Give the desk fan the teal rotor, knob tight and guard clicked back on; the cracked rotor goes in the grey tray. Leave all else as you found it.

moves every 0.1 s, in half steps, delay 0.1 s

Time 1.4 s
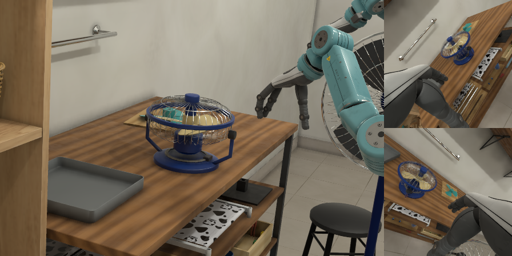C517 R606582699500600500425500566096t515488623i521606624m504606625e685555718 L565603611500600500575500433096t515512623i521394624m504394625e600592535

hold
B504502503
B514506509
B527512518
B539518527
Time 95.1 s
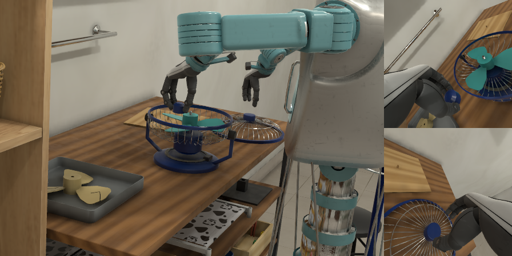C517 R568638799500600500472500596060t515509624i521584625m504584625e637553791 L504615669500600500579500438026t515477625i521435626m504436625e509554583

L514500562500460500500
L514500562500460500500
L515500560500460500500
L515500560500460500500
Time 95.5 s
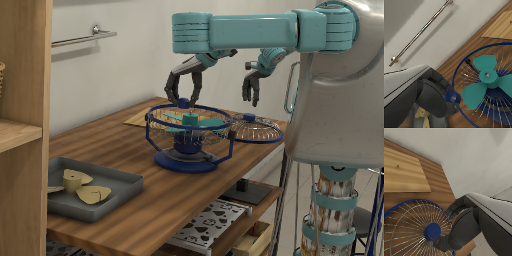C517 R568638799500600500472500596060t515509624i521584625m504584625e637553790 L507615682501600500593499464026t515477625i521435626m504436625e507557604

L515500560499460502500e516510597
L515500560499460502500e523508595
L513500560502462501500e528510589
L513508553502466501500e530514577
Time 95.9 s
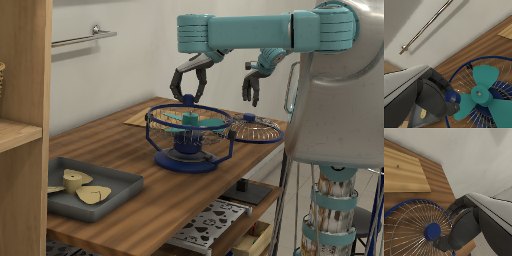C517 R568638799500600500472500596060t515509624i521584625m504584625e637553790 L511615695500600499600499492026t515477625i521435626m504436625e511559625

L511520542500472500500
L508528531499480502500
L503528516
L501522504500474500500t501487497i500510497m500502499
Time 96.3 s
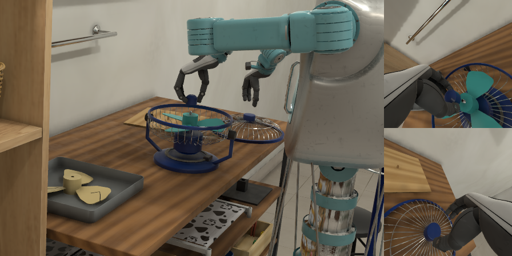C517 R568638799500600500472500596060t515509624i521584625m504584625e637553790 L513619705500600500599500514026t515477625i521435626m504436625e518564639

L500512500502438501500t500489498i500508498
L502504501502432501500
L502500501500462500500t501487497i500509497
Lt502486497i499510497m500503499
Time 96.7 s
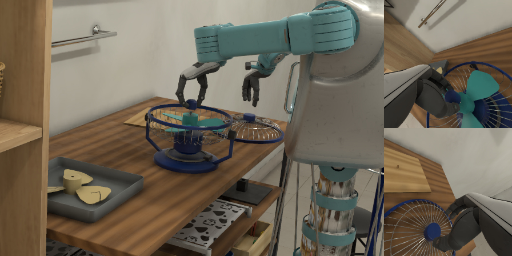C517 R568638799500600500472500596060t515509624i521584625m504584625e637553790 L513621705500600500589500545027t515477625i521435626m504435625e522568645

Lt502487497i499509497
Lt501489498i499508498m500502500
hold
L499500502
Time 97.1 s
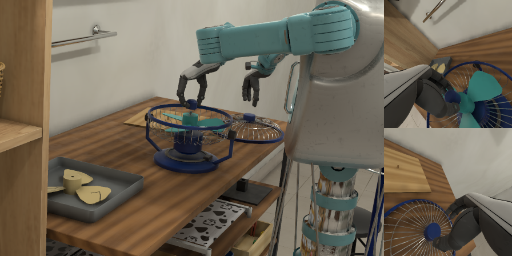C517 R568638799500600500472500596060t515509624i521584625m504584625e637553790 L513621705500600500587500549027t515477624i521434626m504435625e523568646

L499502504
L499506504
L501510503
L502510501
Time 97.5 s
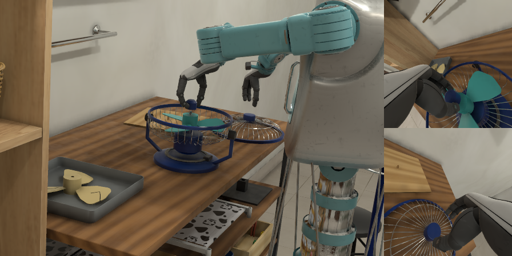C517 R568638799500600500472500596060t515509624i521584625m504584625e637553790 L513622705500600500587500549027t515477624i521434626m504435625e524568646

L500510500
L500510500e501498503
L500512500
L500510500
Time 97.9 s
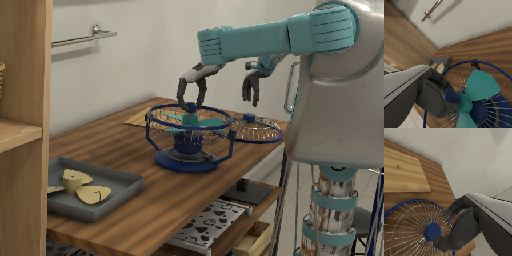C517 R568638799500600500472500596060t515509624i521584625m504584625e637553790 L513624705500600500587500549027t514477624i521434626m504435625e524569646

L500510500
L500500500t502488498i500509498m500503499
Lt502487497
hold
Lt502487497i499509497
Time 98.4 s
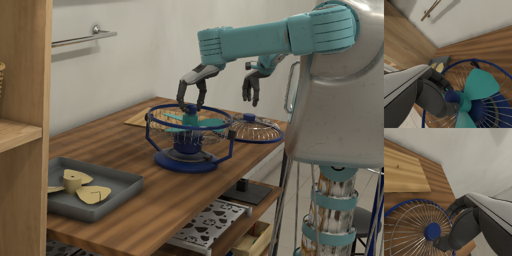C517 R568638799500600500472500596060t515509624i521584625m504584625e637553790 L513625705500600500587500549026t515476624i522435626m504435625e524569646

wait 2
L500500500500522500500t502490498i499508498
L500502500500548500500t502488497i499509497
L500502500500580500500t502487497m501504498
L500502500500602500500i500510497e458504421
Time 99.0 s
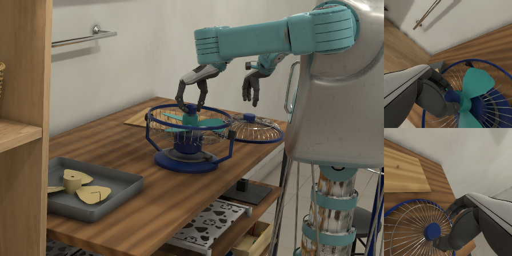C517 R568638799500600500472500596060t515509624i521584625m504584625e637553790 L513625705500600500596500528026t515476624i521435625m503435625e522568643

L500502500500614500500t501486497e460510405
L500502500500616500500t501484496i500511497
L500502500500616500500t501482496i499512497m500505499
L500502500498614499500t501481495i499513496m500505498
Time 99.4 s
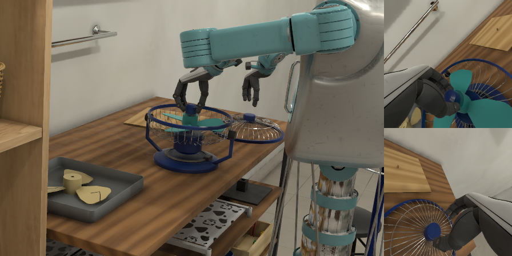C517 R568638799500600500472500596060t515509624i521584625m504584625e637553790 L513625706500600500586500449026t516476624i522435625m504435625e513568626

L501502498499610497500e480464438
L501504498499604497500
L501502498501592498500
L499502497501580498500
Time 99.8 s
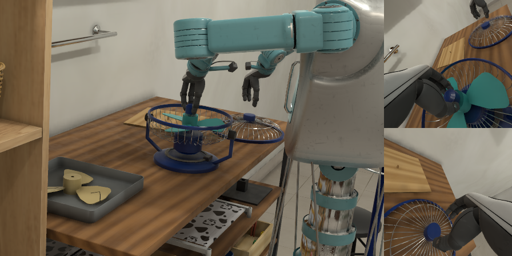C517 R568638799500600500472500596060t515509624i521584625m504584625e637553791 L514625705500600499526499403025t515475624i522435625m504435625e508561613

L499502497501572498500
L496502499498570499500
L498500499498572499500
L498500499499576497500e516556533
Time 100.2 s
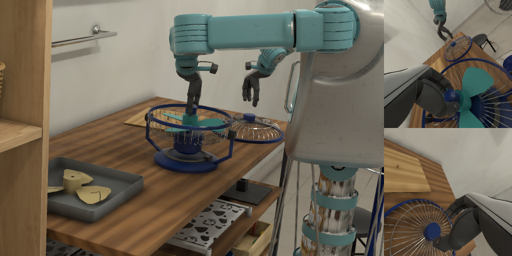C517 R568638799500600500472500596060t515509624i521584625m504584625e637553791 L514625705499600500474499404025t516475624i522435625m504435625e508559613

L498498499499584497500
L499498497499598497500
L499496497498606499500
L498496499498602499500t500484496i499515496
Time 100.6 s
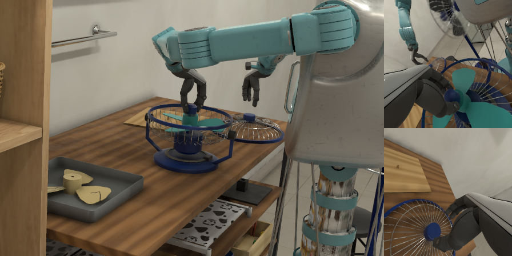C517 R568638799500600500472500596060t515509624i521584625m504584625e637553790 L514625705500600500421500439025t516475624i522434625m504435625e512567624

L498494499498592499500
L499494497498560499500
L501494498498526499500
hold
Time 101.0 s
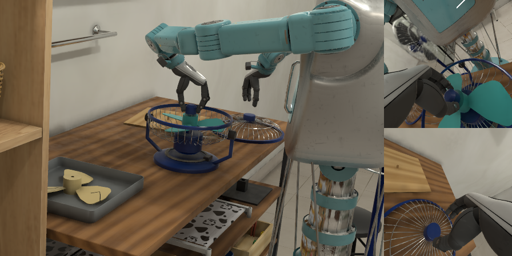C517 R568638799500600500472500596060t515509624i521584625m504584625e637553791 L514625705500600500401500489025t515475624i522434626m504434625e523565647

hold
hold
L497496501t501490498i499509498m500504499
L497498501500496500500t500498500i500501500m500501500
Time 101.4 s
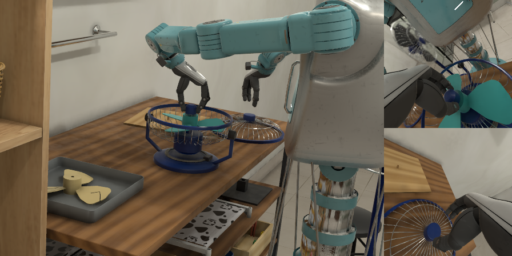C517 R568638799500600500472500596060t515509624i521584625m504584625e637553790 L514625705500600500401500489026t515475624i522434626m504434625e524565647

L497498501500476500500t500501500i500499500m500499500
L497500501500452500500t500502500i500499500m500499500e457508430
L497500501500422500500i500499499m500498499
L498500499500400500500t500503500i500499500m500498500
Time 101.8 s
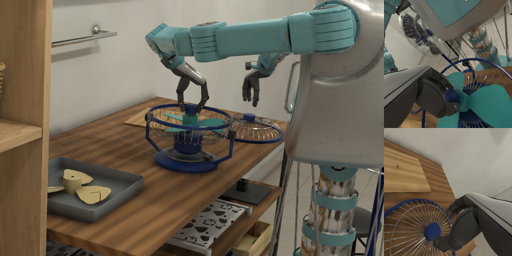C517 R568638799500600500472500596060t515509624i521584625m504584625e637553790 L513625705499600500405499467030t515476624i522431626m504432626e519566641

L501500498501392498500t500506500i499493499m500493499e459504381
L500500500503394499500t500504500
L500498500503402499500i498495499m500496500
L504498501503412499500i499499500
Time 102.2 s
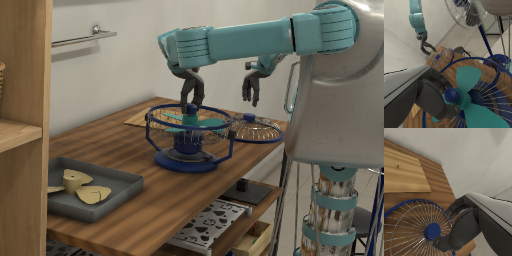C517 R568638799500600500472500596060t515509624i521584625m504584625e637553790 L513625705499600499452498412041t514481624i522425625m504426625e510566618

L504498499501420498500t501500500i500501500e492482468
L504500499501420498500i500502500e501514479
L502502501501414498500
L497500501502408501500
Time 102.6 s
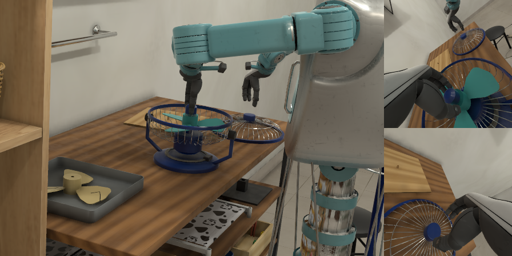C517 R568638799500600500472500596060t515509624i521584625m504584625e637553790 L514625705500600498509498400041t515481624i521425625m504425625e509564611

L497498503502398501500
L499498504502390501500
L499498502501384503500
L500498500501382503500e534532589
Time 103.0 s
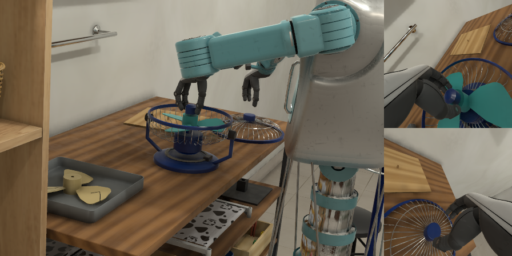C517 R568638799500600500472500596060t515509624i521584625m504584625e637553790 L513625705501600500574499432041t515481624i521425625m504425625e511571616

L500500500499382502500
L500502500498384499500e542502602
L502502501498384499500e540478601
L500498500497390501500e537460592
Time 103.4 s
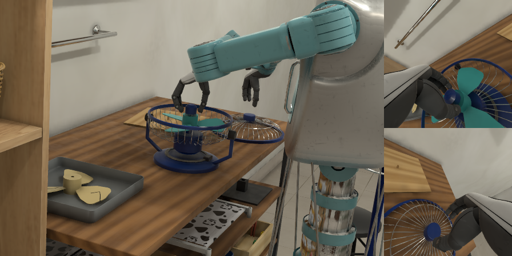C517 R568638799500600500472500596060t515509624i521584625m504584625e637553791 L513625705501600501600499509041t515481624i521425625m504425625e519576634

L503498499497430501500
L501498498499472502500
hold
hold
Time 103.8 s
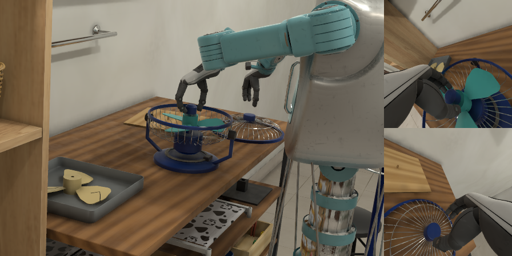C517 R568638799500600500472500596060t515509624i521584625m504584625e637553791 L513625705500600500587500550041t515481624i521425625m504425625e525572646

hold
Lt500495500i500505500m500505500
hold
L499500502500502500500i500505500m500505500
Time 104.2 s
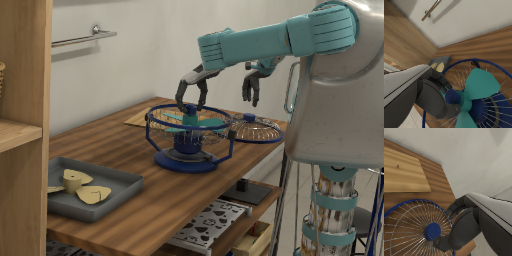C517 R568638799500600500472500596060t515509624i521584625m504584625e637553790 L513625705500600500587500549036t515479624i521428625m504428625e525572646

Lt500499500i500505500m500505500
Lt500501500i500505500m500505500
L500500500500504500500i500501500m500505500
L500500500500524500500m500505500e485490484
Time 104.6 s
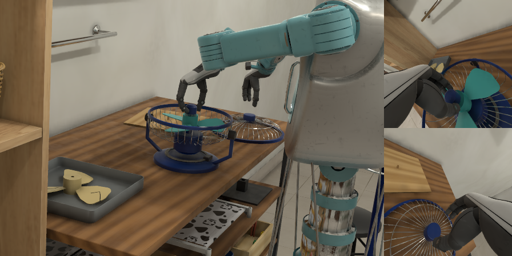C517 R568638799500600500472500596060t515509624i521584625m504584625e637553790 L513625705500600500587500548030t515478624i521432626m504434625e525572646

L500500500500546500500t500498500i500502500m500501500
L500500500500576500500t501492499i500507499m501502499
L500500500501600498500t501486497i500510497m501503498
L500500500501614498500m501504498e454488407
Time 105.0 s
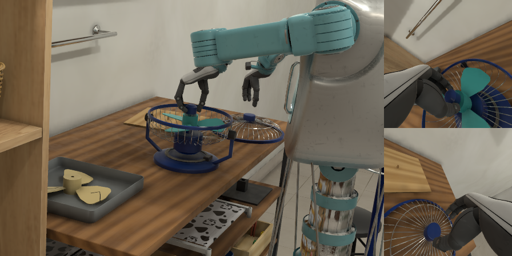C517 R568638799500600500472500596060t515509624i521584625m504584625e637553790 L513625705500600500600500509028t515477624i521433626m504435626e520569640

L500500500500616500500t501486497i500510497m500505498
L500498500500616500500t501485496i499511497m500505498
L500498500500614500500t501483496i499512497m500506498e472468418
L501500498501608498500
